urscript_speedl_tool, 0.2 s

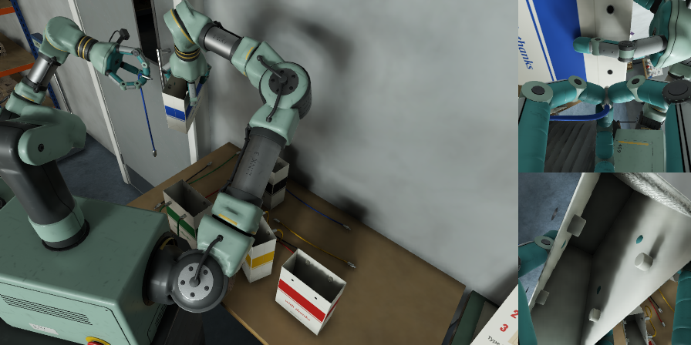R -168 466 840, -11 89 45, 96 21 -18, 75, tips 0 -51 147, 38 21 146, -36 21 146. L -272 431 820, 92 34 -19, 35 -94 2, 6, tips 0 12 132, 8 -4 132, -11 -6 132. Base. Camera 1801, 4 68 73, 100 -6 0

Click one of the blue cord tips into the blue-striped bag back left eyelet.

speedl(in_tool([0.003, -0.022, -0.005, 0.00, 0.00, 0.00]), a=5) # right
rq_move(147) # right
set_thumb([0.000, 0.000, 0.000]) # right
set_index([0.000, 0.000, 0.000]) # right
set_middle([0.000, 0.000, 0.000]) # right
speedl(in_tool([0.000, 0.000, 0.000, 0.00, 0.00, 0.00]), a=5) # left
rq_move(244) # left
set_thumb([0.000, 0.000, 0.000]) # left
set_index([0.000, 0.000, 0.000]) # left
set_middle([0.000, 0.000, 0.000]) # left
set_base([0.000, 0.000, 0.00])
